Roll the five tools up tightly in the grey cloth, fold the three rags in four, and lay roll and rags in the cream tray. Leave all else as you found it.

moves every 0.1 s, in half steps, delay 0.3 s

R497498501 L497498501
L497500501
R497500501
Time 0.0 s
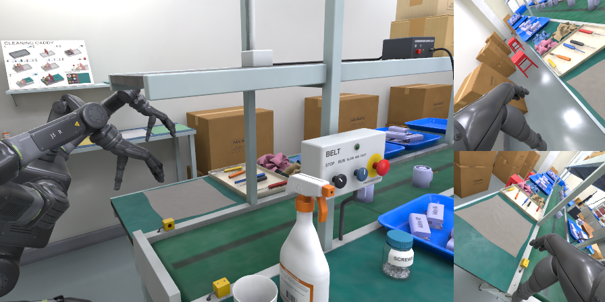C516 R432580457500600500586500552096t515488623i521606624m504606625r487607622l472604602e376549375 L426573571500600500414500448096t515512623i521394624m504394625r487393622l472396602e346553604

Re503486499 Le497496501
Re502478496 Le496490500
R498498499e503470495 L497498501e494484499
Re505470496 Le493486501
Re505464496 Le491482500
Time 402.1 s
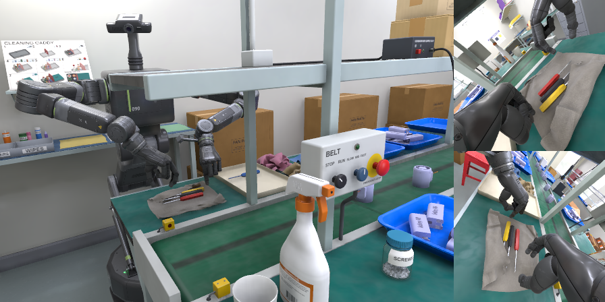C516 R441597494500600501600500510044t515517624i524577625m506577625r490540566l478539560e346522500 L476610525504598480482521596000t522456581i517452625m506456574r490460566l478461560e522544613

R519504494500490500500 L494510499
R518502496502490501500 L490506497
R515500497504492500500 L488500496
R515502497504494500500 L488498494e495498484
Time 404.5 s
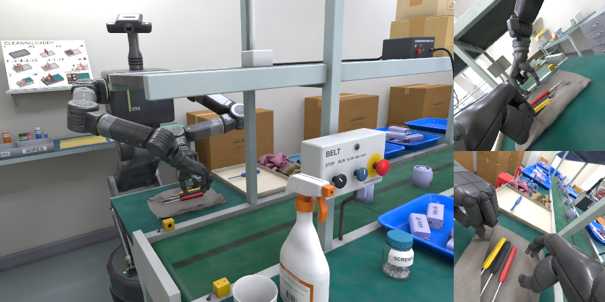C516 R466606498495599513593500538044t515517624i524577625m506577625r490540566l478539560e378538505 L456606528518588456468547582000t522456581i517452625m506456574r490460566l478461560e510561603

R495510504
R495516506
R495522509
R495524509
R494522508
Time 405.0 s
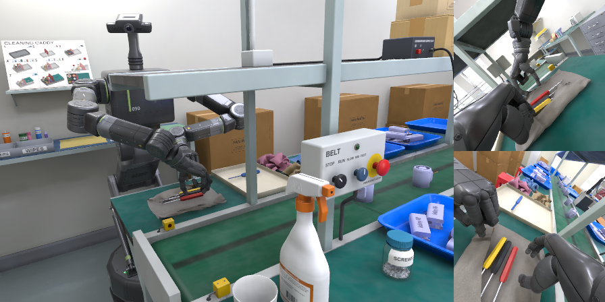C516 R466607498495599513593500538044t515517624i524577625m506577625r490540566l478539560e377540506 L456606528518588456468547582000t522456581i517452625m506456574r490460566l478461560e510561603

R493516510500498500500
R492510512 L499498502
R493502514500496500500
R491498513
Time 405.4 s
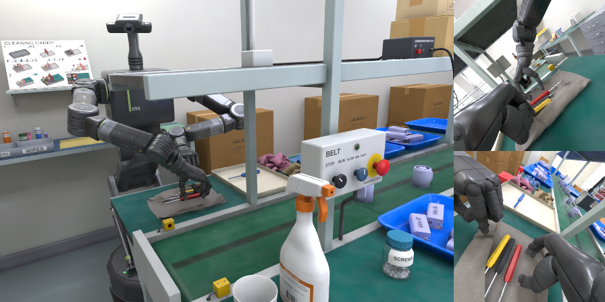C516 R465612499495599513593500538044t515517624i524577625m506577625r490540566l478539560e377542506 L456606528518588456468547582000t522456581i517452625m506456574r490460566l478461560e510561603

R491498513500496500500e493494496
R491498513e493494496
R493498514500496500500e495496497
R493498514500496500500e494498499
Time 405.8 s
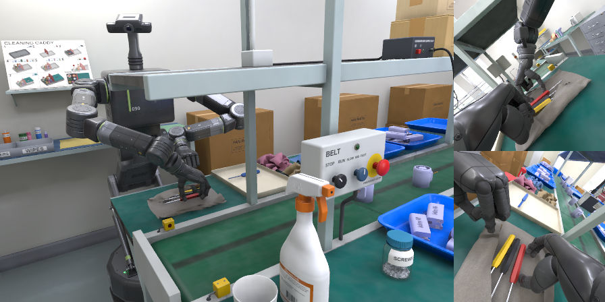C516 R464613502494599513592500540044t515517624i524577625m506577625r490540566l478539560e375542505 L456606528518588456468547582000t522456581i517452625m506456574r490460566l478461560e511561603

R491498513500496500500
R491496513500496500500
R492498512
R495498509500498500500
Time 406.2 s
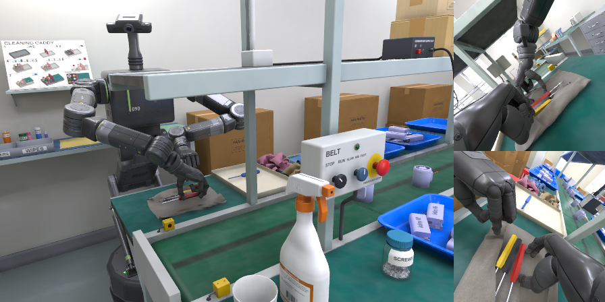C516 R462613504494599513591500542044t515517624i524577625m506577625r490540566l478539560e374541505 L456606528518588456468547582000t522456581i517452625m506456574r490460566l478461560e511561603

R497498505
hold
hold
L494502499
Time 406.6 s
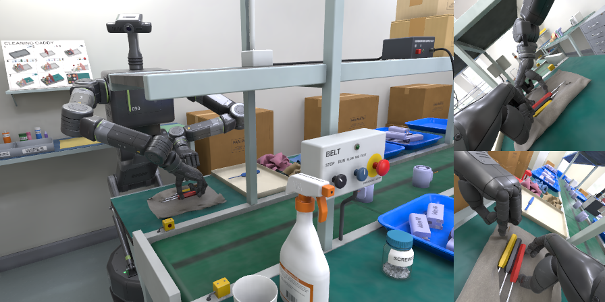C516 R461613506494599513590500544044t515517624i524577625m506577625r490540566l478539560e373541504 L456606528518588456468547582000t522456581i517452625m506456574r490460566l478461560e511561603

L486506497
L478510495
L473514495
L478516495
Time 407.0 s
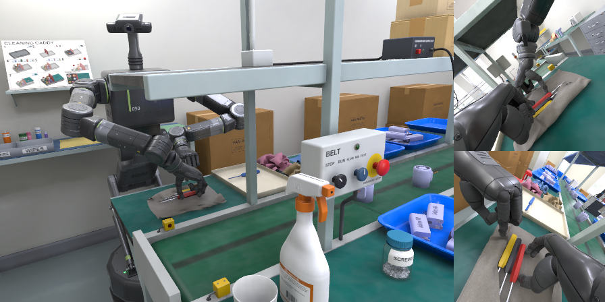C516 R461613506494599513590500544044t515517624i524577625m506577625r490540566l478539560e373541504 L456606528518588456468547582000t522456581i517452625m506456574r490460566l478461560e510562603

L487516498e489508490
L496516500e496502495
L501514498
L503508495
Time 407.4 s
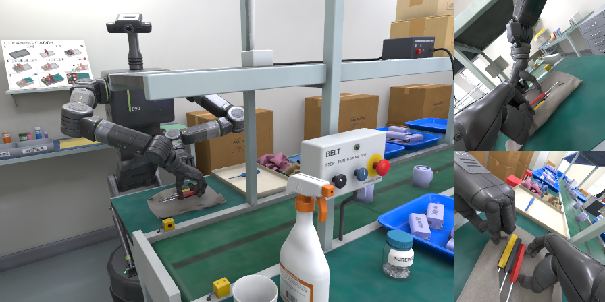C516 R461613506494599513590500544044t515517624i524577625m506577625r490540566l478539560e373541504 L451609526518588456468547582000t522456581i517452625m506456574r490460566l478461560e506565600

L505500491
L506496488
L508496488
L508496488i500499501
